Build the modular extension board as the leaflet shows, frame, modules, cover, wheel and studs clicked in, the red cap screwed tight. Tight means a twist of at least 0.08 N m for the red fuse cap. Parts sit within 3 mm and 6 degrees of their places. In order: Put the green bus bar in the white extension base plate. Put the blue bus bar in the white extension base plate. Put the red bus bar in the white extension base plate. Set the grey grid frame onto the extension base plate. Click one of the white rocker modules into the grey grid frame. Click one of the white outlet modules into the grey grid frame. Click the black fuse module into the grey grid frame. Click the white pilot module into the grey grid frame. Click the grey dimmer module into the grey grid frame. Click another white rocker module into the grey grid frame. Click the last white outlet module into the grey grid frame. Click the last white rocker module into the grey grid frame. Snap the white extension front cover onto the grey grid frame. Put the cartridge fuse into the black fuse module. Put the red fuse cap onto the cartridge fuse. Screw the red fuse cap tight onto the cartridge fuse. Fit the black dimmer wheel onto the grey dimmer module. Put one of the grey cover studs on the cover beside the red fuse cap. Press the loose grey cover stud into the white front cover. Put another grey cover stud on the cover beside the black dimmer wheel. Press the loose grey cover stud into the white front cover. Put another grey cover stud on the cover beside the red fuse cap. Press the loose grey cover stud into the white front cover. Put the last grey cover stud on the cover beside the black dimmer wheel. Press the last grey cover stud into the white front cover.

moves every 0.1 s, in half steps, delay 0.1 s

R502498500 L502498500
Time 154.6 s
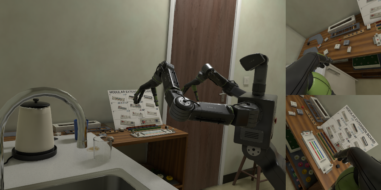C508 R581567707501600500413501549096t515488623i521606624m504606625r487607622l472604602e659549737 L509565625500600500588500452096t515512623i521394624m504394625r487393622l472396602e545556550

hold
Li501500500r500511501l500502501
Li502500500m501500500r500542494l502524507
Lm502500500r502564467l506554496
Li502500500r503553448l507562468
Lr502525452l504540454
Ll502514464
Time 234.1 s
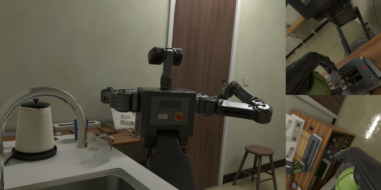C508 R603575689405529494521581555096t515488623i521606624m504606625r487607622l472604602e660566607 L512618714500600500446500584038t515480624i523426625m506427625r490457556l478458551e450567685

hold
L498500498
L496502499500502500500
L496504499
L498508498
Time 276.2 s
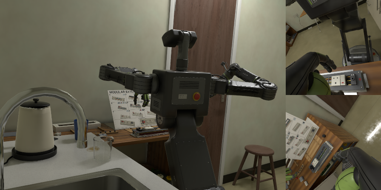C508 R610548715407529477511581558096t515488623i521606624m504606625r487607622l472604602e681540645 L499583716487599492416494554054t515488624i523419625m506419625r490460566l479461560e448530674

L443510500487450527500e485500486
L438512497487446529500e483498483
L434512496487442531500e480502479
L432514494485436531500e480502479
L427514491484432534500e480502477
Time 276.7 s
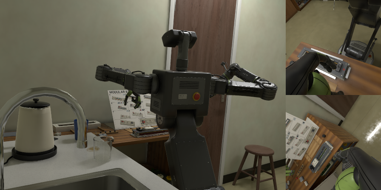C508 R610548715407529477511581558096t515488623i521606624m504606625r487607622l472604602e681540645 L483586716472591470404475512054t515488624i523419625m506419625r490460566l479461560e443531670

L425514490484428535500e476504472
L422516486484424535500e476504472
L420516486484420535500e479502473
L419516482483416538500e478508470
L419516480485414537500
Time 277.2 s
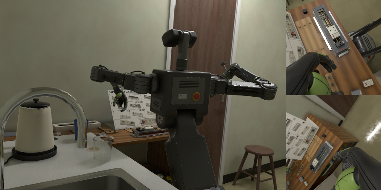C508 R610548715407529477511581558096t515488623i521606624m504606625r487607622l472604602e681540645 L463590712478575437429444458054t515488624i523419625m506419625r490460566l479461560e437532663

L416520477485412537500
L412520476485412537500
L412520474487410539500
L409522470489410541500
L408522466489410541500
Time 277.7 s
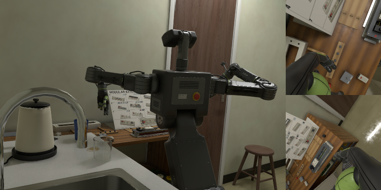C508 R610548715407529477511581558096t515488623i521606624m504606625r487607622l472604602e681540645 L442595705515562423500422437054t515488624i523419625m506419625r490460566l479461560e431533654

L408522464491410540500
L407522460491410540500
L406520454493412540500
L407520450494414542500
L409518446494418542500
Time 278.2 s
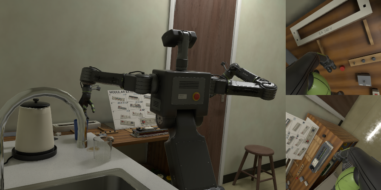C508 R610548715407529477511581558096t515488623i521606624m504606625r487607622l472604602e681540645 L418602696549568445568431475054t515488624i523419625m506419625r490460566l479461560e427534643

L410516444495420540500
L414512441497424539500
L417510438497428539500
L423506435497432539500
L427504434497436537500
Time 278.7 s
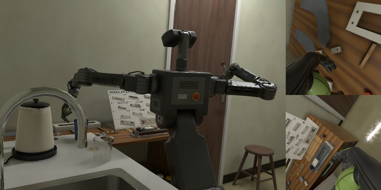C508 R610548715407529477511581558096t515488623i521606624m504606625r487607622l472604602e681540645 L394607682548585480585461537054t515488624i523419625m506419625r490460566l479461560e424535634

L433502435496442535500
L440500438498448535500
L446498441498452533500
L453498444497456529500
L460498448499462527500
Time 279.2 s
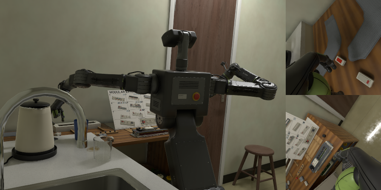C508 R610548715407529477511581558096t515488623i521606624m504606625r487607622l472604602e681540645 L376608665524597497562487578054t515488624i523419625m506419625r490460566l479461560e422537626

L467496453498468525500
L474494460500474520500
L478494468499478516500
L483496477500484512500
L491496483499488508500
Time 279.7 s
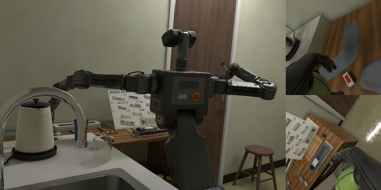C508 R610548715407529477511581558096t515488623i521606624m504606625r487607622l472604602e681540645 L366607653504600500538499592054t515488624i523419625m506419625r490460566l479461560e422538621

L496498489499494504500
L499498496
hold
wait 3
L502498502
hold
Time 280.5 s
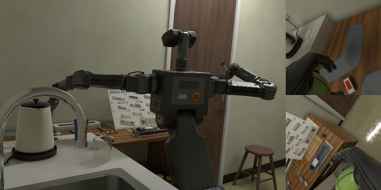C508 R610548715407529477511581558096t515488623i521606624m504606625r487607622l472604602e681540645 L364607651500600500534500594054t515488624i523419625m506419625r490460566l479461560e422538620

L502498502
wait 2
L502502500t500501500i500499500m500499500
L502528500i500498500
L502556500e501514518
L500566500m500499500
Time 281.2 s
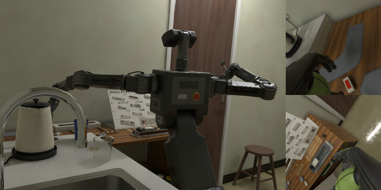C508 R610548715407529477511581558096t515488623i521606624m504606625r487607622l472604602e681540645 L365609651500600500534500594055t515488624i523418625m506418625r490460566l479461560e422539621

L500558502
L502536500
hold
hold
hold
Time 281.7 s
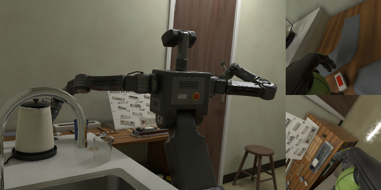C508 R610548715407529477511581558096t515488623i521606624m504606625r487607622l472604602e681540645 L365622651500600500534501594056t515489624i523417625m506417625r490460566l479461560e422543625

hold
L500514498500498502500
L499530496
L502532498500498500500
L502526500
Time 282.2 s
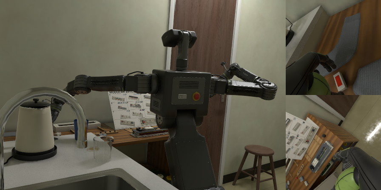C508 R610548715407529477511581558096t515488623i521606624m504606625r487607622l472604602e681540645 L365625650499600500533501594056t515489624i523417625m506417625r490460566l479461560e423545626

L500514500
L500504500
hold
hold
Lt500495500i500505500m500505500
hold
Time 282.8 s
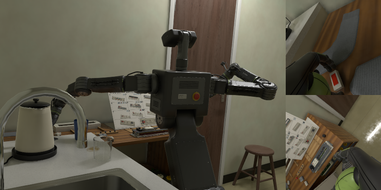C508 R610548715407529477511581558096t515488623i521606624m504606625r487607622l472604602e681540645 L365629650499600500532501595056t515489624i523417625m506417625r490460566l479461560e423547628

Lt500495500m500505500
Lt500496500i500505500m500505500
Lt500496500i500505500m500505500
Lt500496500i500505500m500505500
Lt500501500i500502500m501500500
